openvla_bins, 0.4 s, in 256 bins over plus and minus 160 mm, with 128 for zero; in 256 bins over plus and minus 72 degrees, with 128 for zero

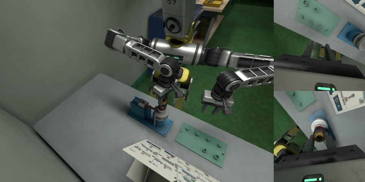R 132 47 639, 5 67 74, -77 50 -39, 34. L 349 100 626, 6 66 75, -94 -22 26, 39. Base. Camera 764, -5 -66 -75

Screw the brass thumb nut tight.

128 129 128 133 184 191 3 128 128 128 128 128 128 89 128 128 128
